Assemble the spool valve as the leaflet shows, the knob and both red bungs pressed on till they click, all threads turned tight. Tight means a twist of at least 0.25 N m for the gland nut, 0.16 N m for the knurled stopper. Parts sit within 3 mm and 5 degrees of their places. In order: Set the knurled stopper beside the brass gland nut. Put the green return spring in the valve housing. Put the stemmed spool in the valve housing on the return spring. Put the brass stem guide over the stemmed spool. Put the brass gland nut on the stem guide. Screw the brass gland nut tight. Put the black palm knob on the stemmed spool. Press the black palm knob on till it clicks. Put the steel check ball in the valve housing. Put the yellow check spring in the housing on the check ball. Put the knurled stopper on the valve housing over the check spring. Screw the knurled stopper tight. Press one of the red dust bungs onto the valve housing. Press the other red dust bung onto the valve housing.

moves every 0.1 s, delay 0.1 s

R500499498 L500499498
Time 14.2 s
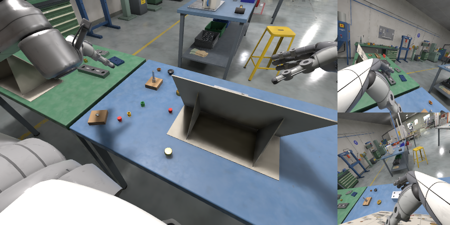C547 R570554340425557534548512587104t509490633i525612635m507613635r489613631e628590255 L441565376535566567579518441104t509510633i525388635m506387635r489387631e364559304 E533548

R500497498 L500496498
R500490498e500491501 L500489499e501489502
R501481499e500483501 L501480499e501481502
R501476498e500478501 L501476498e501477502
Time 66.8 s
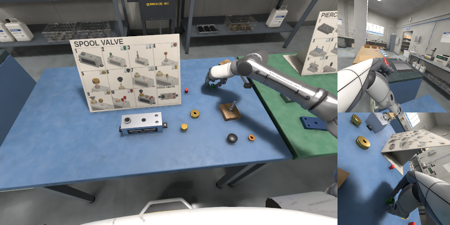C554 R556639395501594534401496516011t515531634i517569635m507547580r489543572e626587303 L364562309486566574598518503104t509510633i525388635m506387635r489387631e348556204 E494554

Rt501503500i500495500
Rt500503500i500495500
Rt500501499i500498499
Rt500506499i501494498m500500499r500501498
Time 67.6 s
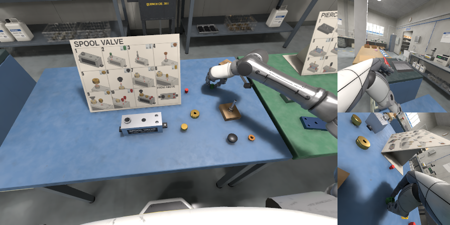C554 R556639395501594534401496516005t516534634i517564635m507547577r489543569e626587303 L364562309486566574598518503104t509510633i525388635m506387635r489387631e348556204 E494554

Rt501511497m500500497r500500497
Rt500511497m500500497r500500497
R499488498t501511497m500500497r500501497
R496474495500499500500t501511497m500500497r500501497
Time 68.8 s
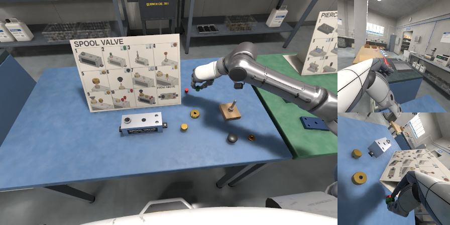C554 R531625376496594534400496500006t516535634i517564635m507549568r489547560e625586306 L364562310486566574598518503104t509510633i525388635m506387635r489387631e348556204 E494554

R458492474500492500500t501511497
R458492474500492501500t501511497
R458492474500492501500t501511497
R457492473499492501500t501511497
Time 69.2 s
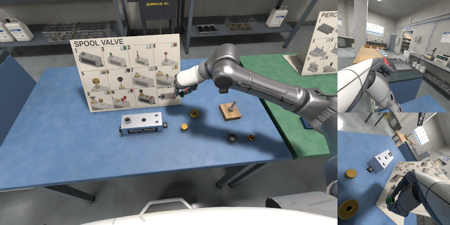C554 R510622363492594533401496486006t516535634i517564635m507549568r489547560e613591314 L364562310486566574598518503104t509510633i525388635m506387635r489387631e348556205 E494554

R457492474499492500500t501511497
R458492474500492500500t501511497
R458492474500492501500t500511497
R458492474500492501500t500511497
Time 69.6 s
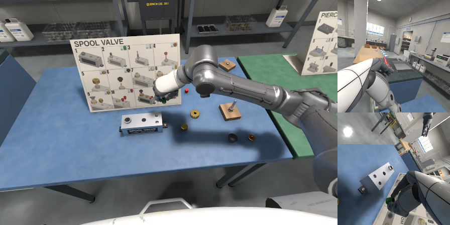C554 R491619352488594531403496474006t516535634i517564635m507549568r489547560e599593322 L364562309486566574598518503104t509510633i525388635m506387635r489387631e348556205 E494554

R458492474500492501500t500511497
R458492474500493500500t500511497
R459496475500493500500t500511497e458506511
R460500476500492501500t500511497
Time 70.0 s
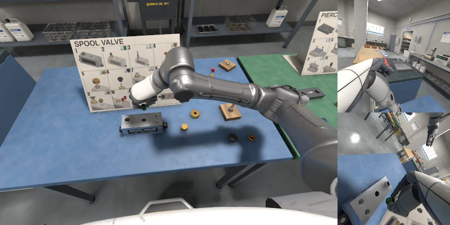C554 R471616341485594530407496464006t516535634i517564635m507549568r489547560e582595328 L364562309486566574598518503104t509510633i525388635m506387635r489387631e348556205 E494554

R472505482500494501500t500511497
R486508490500496501500t500511497
R496507495t500511497
R500503498t500511497
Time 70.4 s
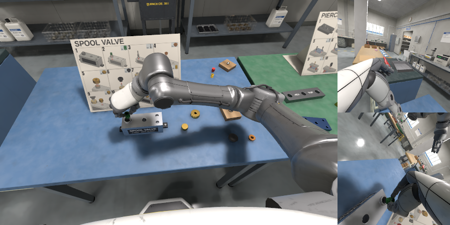C554 R461618334482594528410496456006t516535634i517564635m507549568r489547560e574597329 L364562309486566574598518503104t509510633i525388635m506387635r489387631e349556205 E494554

Rt500511497
Rt500511497
Rt500511497
Rt500511497
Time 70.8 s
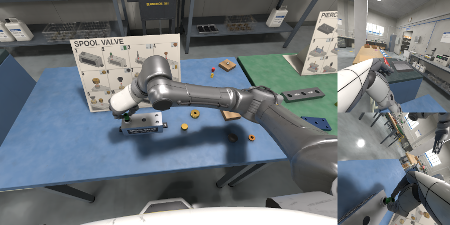C554 R460619334482594528410496456006t516535634i517564635m507549568r489547560e574597329 L364562309486566574598518503104t509510633i525388635m506387635r489387631e349556205 E494554

Rt500511497
R501500498t500511497
R501502498501500500500t500511497
R501504498t500511497
R501504499t500511497
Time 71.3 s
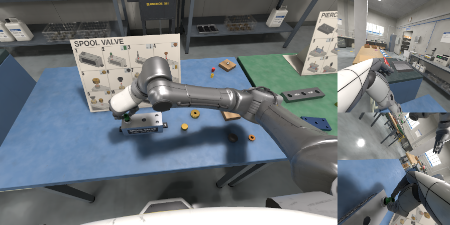C554 R460620334482594529410496456006t516535634i517564635m507549568r489547560e574598328 L364562309486566574598518503104t509510633i525388635m506387635r489387631e349556205 E494554

R501504499t500511497
R501504499t500511497
R501503499t500511497
R501503499t500511497
